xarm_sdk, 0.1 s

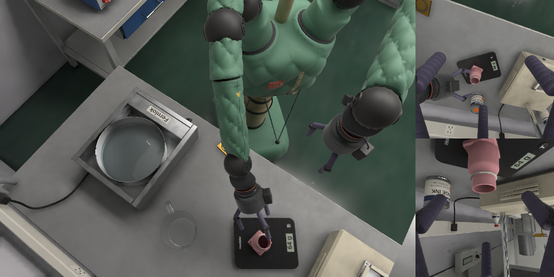R 700 -252 963, 68 21 -71, -60 72 -35, 98. L 555 -83 1189, 0 0 -100, 0 100 0, 102. Camera 738 -428 1902, -35 7 -93, 18 98 1
right.set_servo_cartesian([699.9, -252.3, 963.3, -153.3, 37.8, -123.3])
right.set_gripper_position(818)
left.set_servo_cartesian([555.5, -82.6, 1189.0, 179.9, -0.2, 180.0])
left.set_gripper_position(850)

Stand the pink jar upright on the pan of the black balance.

right.set_servo_cartesian([691.9, -254.3, 974.1, -153.7, 37.7, -123.4])
left.set_servo_cartesian([555.4, -82.6, 1188.7, 179.9, -0.1, 180.0])
